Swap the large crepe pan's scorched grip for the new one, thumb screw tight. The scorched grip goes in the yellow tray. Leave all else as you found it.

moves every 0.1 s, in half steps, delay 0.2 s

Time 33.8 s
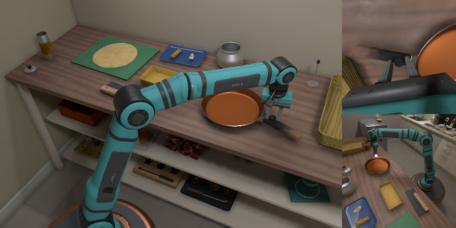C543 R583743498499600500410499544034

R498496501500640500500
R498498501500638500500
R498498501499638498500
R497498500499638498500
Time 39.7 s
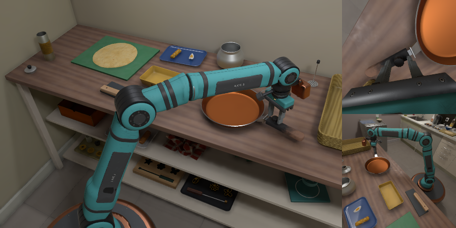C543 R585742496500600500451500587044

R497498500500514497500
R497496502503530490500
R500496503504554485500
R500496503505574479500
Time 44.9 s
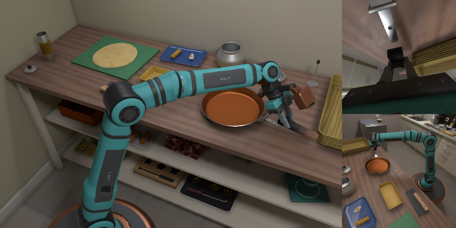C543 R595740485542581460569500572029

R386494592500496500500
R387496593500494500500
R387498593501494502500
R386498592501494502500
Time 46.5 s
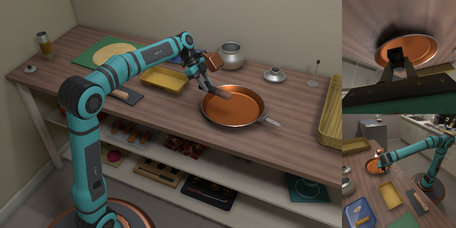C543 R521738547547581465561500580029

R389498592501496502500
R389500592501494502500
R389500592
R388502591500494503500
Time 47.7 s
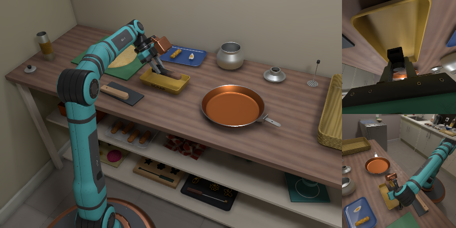C543 R467742591550581468553500584029

hold
hold
hold
hold
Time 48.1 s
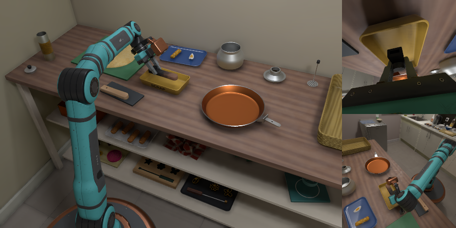C543 R464745593549581469553500585029

hold
R500496497
R502496496
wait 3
R499510498
R500524500
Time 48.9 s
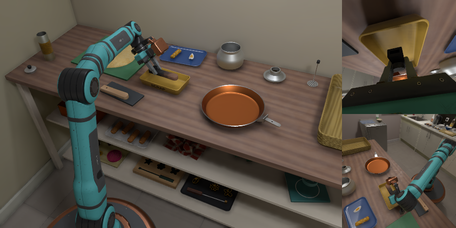C543 R464745593549581469553500585029

R498540501
R498548501
R499544498
R499536498
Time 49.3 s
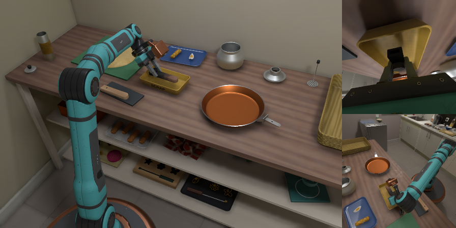C543 R464749594549581469553500585029

R499526496
R500518497
R500510497
R500504497500500500517
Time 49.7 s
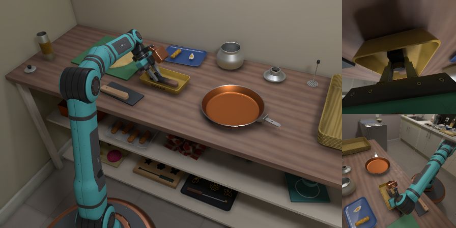C543 R464756594549581469553500585029

hold
R499498498
hold
hold
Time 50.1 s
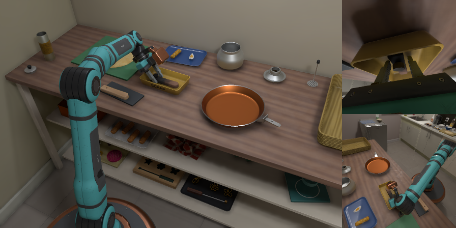C543 R464757594549581469553500585046

hold
R500480497
R498460497502500499510
R491432494
R478412491
R451408484501500502500
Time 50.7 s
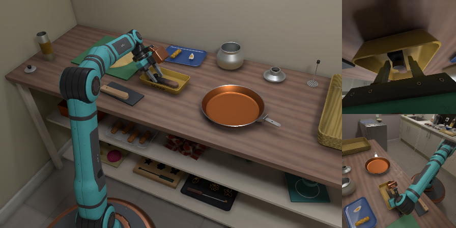C543 R464755594549581469553500585056

R423414477502502503500
R400430469
R385450466502500503500
R378468463501500504500
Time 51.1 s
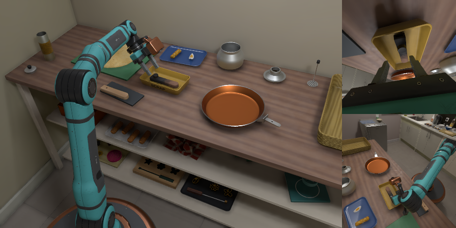C543 R457741592549582470553500585056

R373482462
R373490462501500504500
R371498464
R371502461502502503500
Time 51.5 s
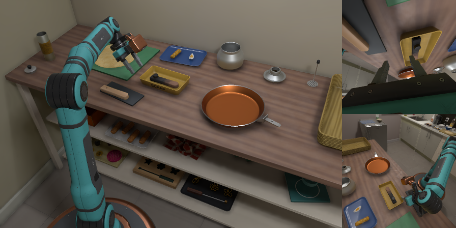C543 R437734586548583471553500585056

R373508462504502505500
R384514464
R402520468
R436530478
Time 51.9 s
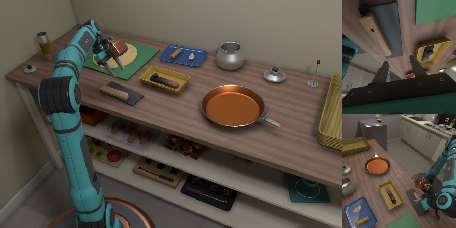C543 R416735580547584471553499585056

R468536484500500503500
R490526490
hold
R499502496
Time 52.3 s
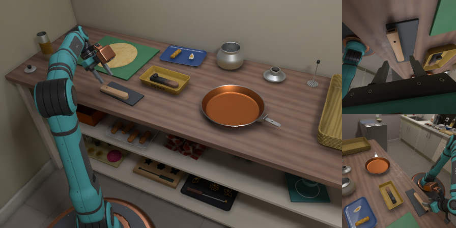C543 R403739576546584472553499585056

hold
hold
hold
R503514498500500500494
R506532495
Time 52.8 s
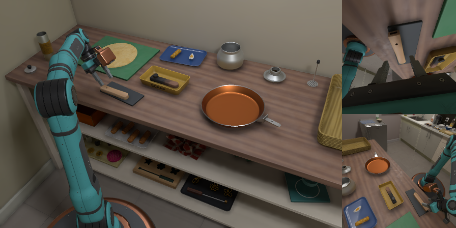C543 R403741576545585472553500585056

R511550494
R513556490
R511552492
R508546491
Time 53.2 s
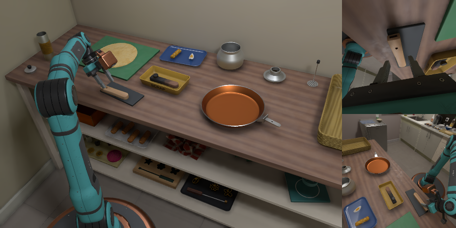C543 R404747575545585471553500585050

R506532495
R504522495
hold
hold
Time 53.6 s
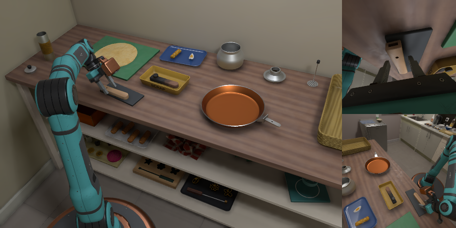C543 R406755575545585471553500585050

hold
R499498498500500500460
R499498498500500500460
R499498498500500500460
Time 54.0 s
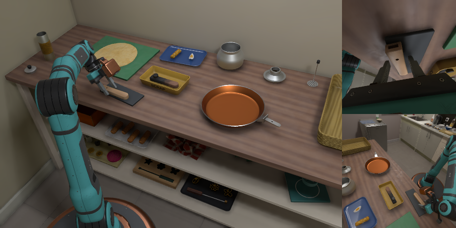C543 R406756574545585471553500585050

R500496497501500502471
hold
hold
hold
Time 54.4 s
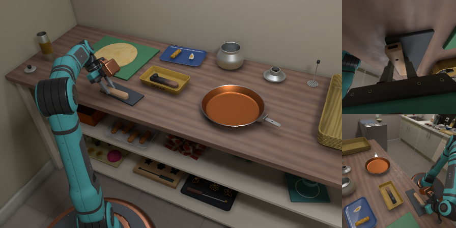C543 R406756575545585472553500585029

hold
R500480497
R504460495
R525438484
R551426472500502497500
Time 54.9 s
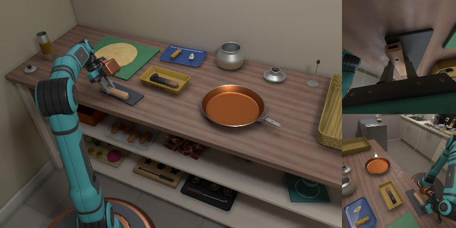C543 R406754575544585472553500585029

R578424457500504497500
R596430449
R609444442500504500500
R618460438500504500500
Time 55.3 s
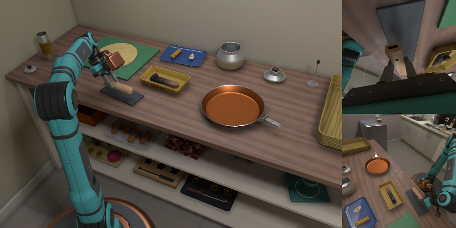C543 R415743570544585471555500584029

R621476435
R623486434499504498500
R624492433
R626494434500504497500
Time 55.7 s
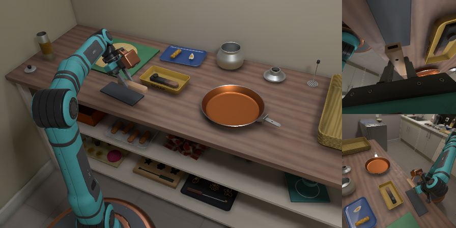C543 R434737560543585471556500583029

R626496434500504497500
R624498433500504497500
R624498433
R626498434499504498500
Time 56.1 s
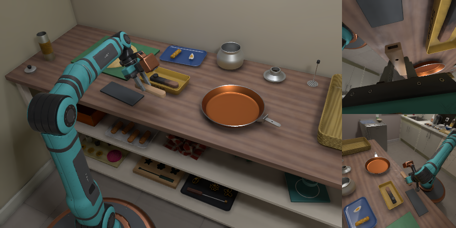C543 R455736550543585469558500581029

R626498434
R626498434499504498500
R626498434500504497500
R624498436500504497500
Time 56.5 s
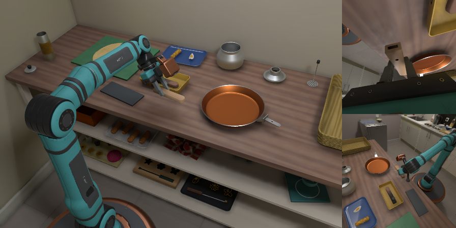C543 R477736539542585468560501580029

R626498434500504497500
R626498434
R626498434499504498500
R624498436
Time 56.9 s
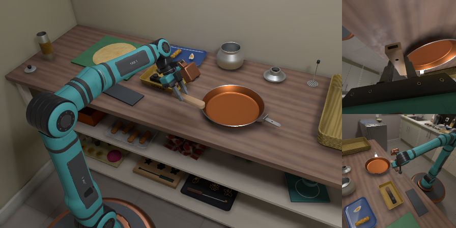C543 R498736529541585468562500579029

R624498436499504498500
R624498436500504497500
R626498434
R626498434499504498500
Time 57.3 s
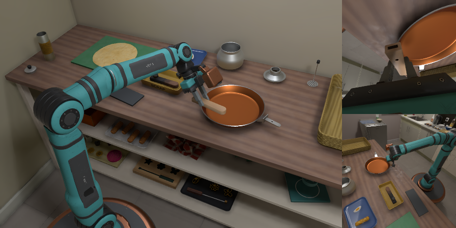C543 R519736518541585467563500577029

R626498434499504498500
R625500437
R624500436499504498500
R625498437
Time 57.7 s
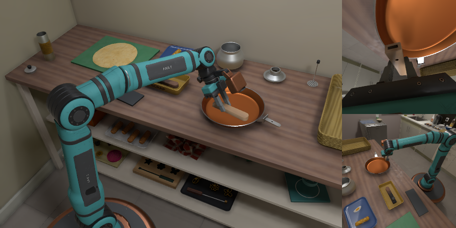C543 R540736507540585466565500576029

R624498436499504498500
R624498436500504497500
R624498436500504497500
R625502437
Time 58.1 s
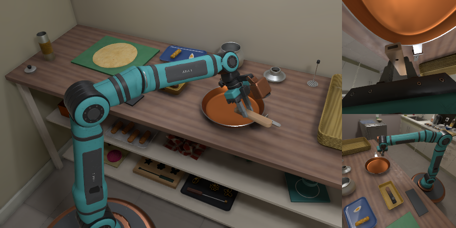C543 R561736497539585465567500575029

R625506437499504498500
R625512437
R621522438499504498500
R614534443
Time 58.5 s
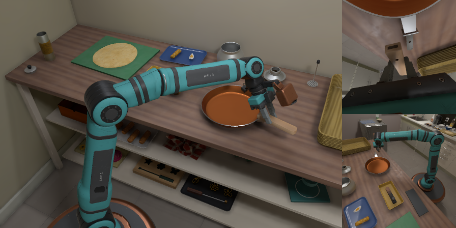C543 R582737486539585464568500573029

R599548452499504498500
R575554467
R536544491
R501528512
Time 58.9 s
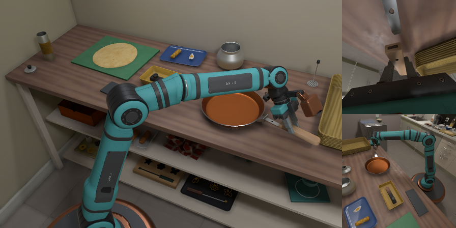C543 R601744477538585463570500572029

R487510517
R488502511
hold
hold
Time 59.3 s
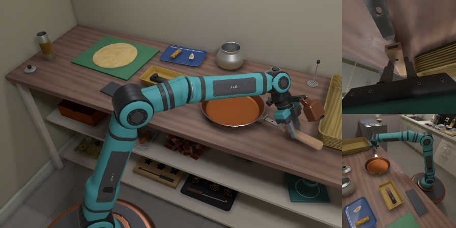C543 R603749478538584463570500571029

hold
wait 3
R495496504
hold
hold
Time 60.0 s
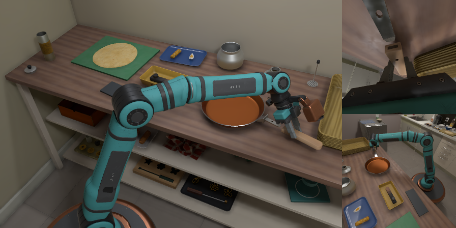C543 R603749478538585463570500571029

R496496501
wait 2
R494496505
R490496510
R487496512
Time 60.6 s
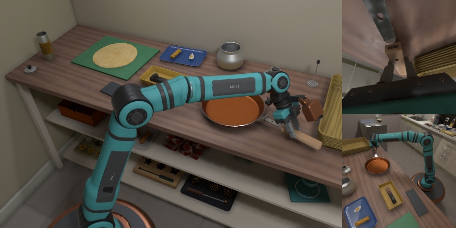C543 R602749478538585463570500571029

R484496515
R484496515
R482496516
R479496518
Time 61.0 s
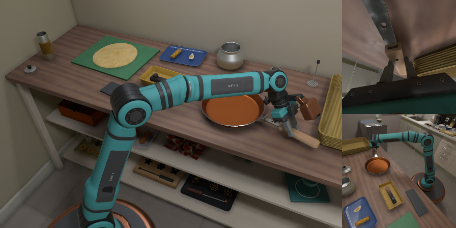C543 R601749480538585463570500571029

R475496521
R472496526
R470496527
R469496528
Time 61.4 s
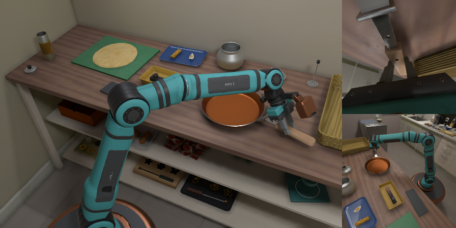C543 R597749483538585463570500571029

R469496528
R470498527
R472498526
R475498521
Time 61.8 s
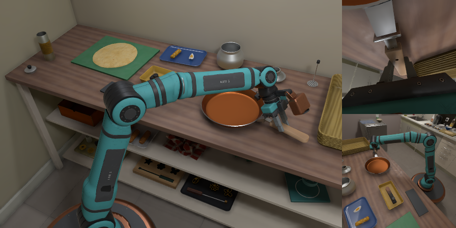C543 R593749488538585463570500571029

R480496517
R485496514
R487496510
R490496507
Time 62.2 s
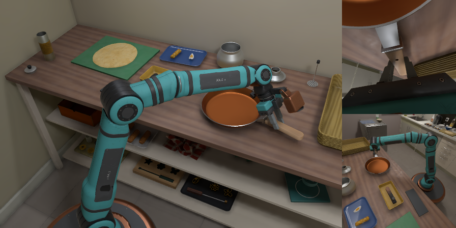C543 R589749492538585463570500571029

hold
hold
R497496502500500500517
hold
hold
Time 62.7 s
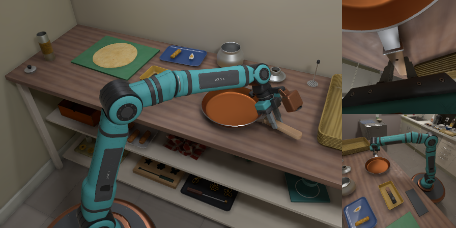C543 R588749492538585463570500571029

hold
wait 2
R497478500
R492460503502500499494
R471444521504496502500
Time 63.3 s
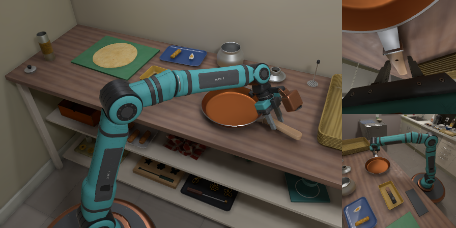C543 R588749493538585463570500571046

R445442543506492505500
R419452565506488508500
R404464579507484510500
R395476587508484511500
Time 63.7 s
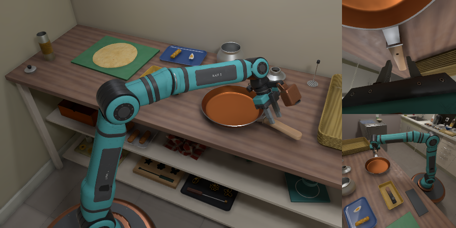C543 R584742496538586465569499573040

R391484591510482510500
R389490592510482510500
R386496592508482511500
R388498591510484513500
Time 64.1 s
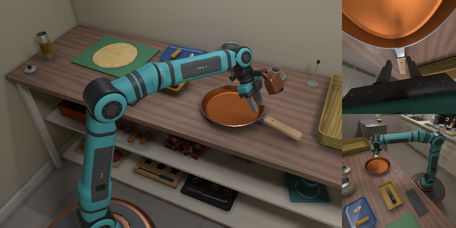C543 R568737509536589472562500578040

R388500591508484514500
R388498591510482513500
R388500591507482512500
R386500592507482512500
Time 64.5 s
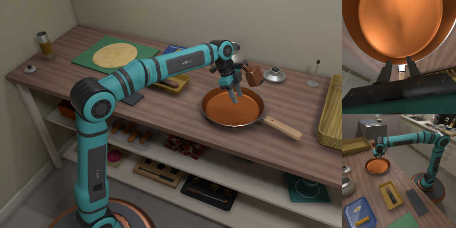C543 R549737525532592480554500584040

R386500592508484514500
R388498591508482514500
R388500591508482514500
R388500591508482514500
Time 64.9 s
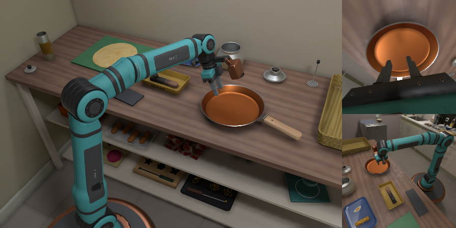C543 R531737540528595486545500589040

R388500591505484514500
R388498591505484514500
R388498591505482514500
R387498589506482515500
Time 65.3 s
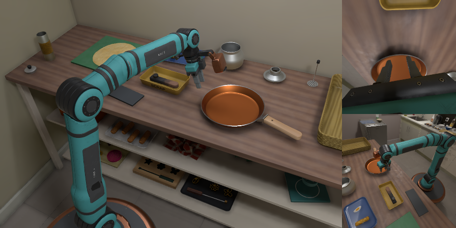C543 R512737555522597492535500594040

R387500589506482515500
R387500589505484516500
R387500589504484515500
R387504589504484515500
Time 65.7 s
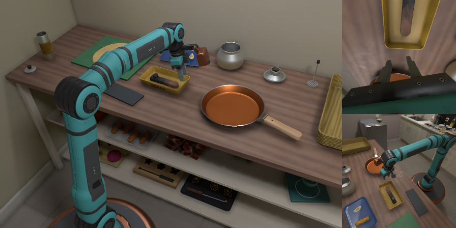C543 R493737570515599496526500597040

R388508588504482515500
R395512583504484515500
R406516575502486513500
R430524554503490510500
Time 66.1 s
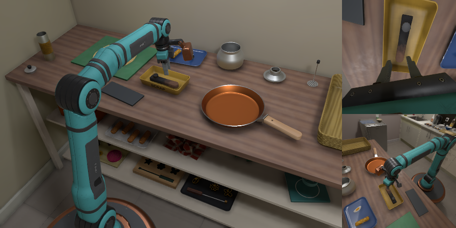C543 R474738585507600499516500599040

R456528535502492506500
R479520515
R491510504501498502500
hold
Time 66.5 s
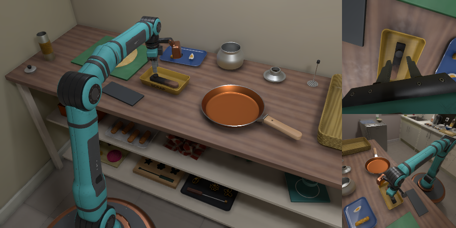C543 R461742596501600500509500600040

R499498498
hold
hold
hold
hold
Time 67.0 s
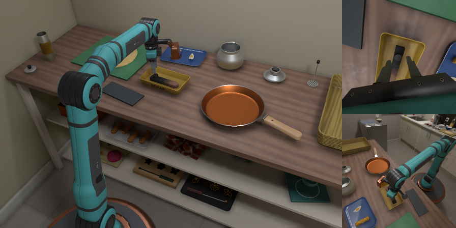C543 R460744597500600500508500600040

R504498495
hold
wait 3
R501512494
R502526493
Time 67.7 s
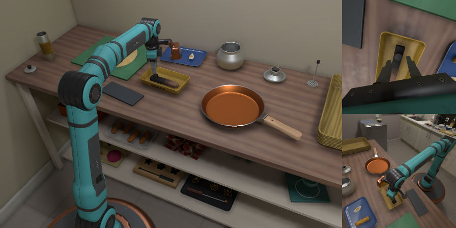C543 R460744597500600500508500600040

R504536492
R502538493
R502532496
R500524497
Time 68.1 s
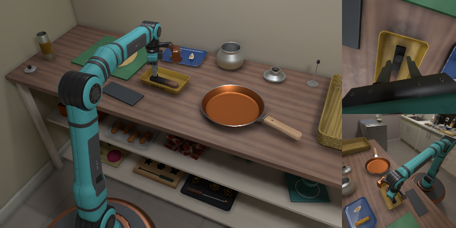C543 R461748596500600500508500600040

R500512497
hold
hold
hold
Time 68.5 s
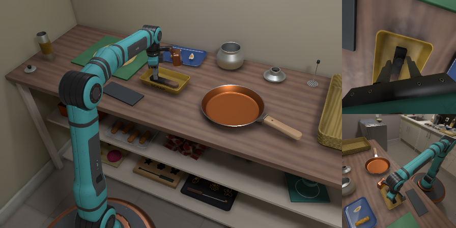C543 R461753596500600500508500600040

R500498497500500500460
hold
hold
hold
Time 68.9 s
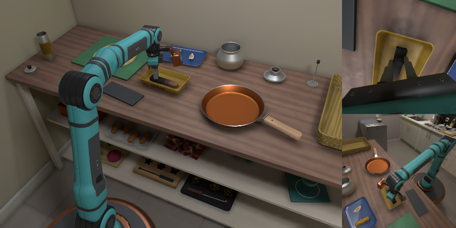C543 R461753596500600500508500600024

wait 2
R499482498
R500464497
R507448492500494500500
R517440483500484500500
R538436467500466500500
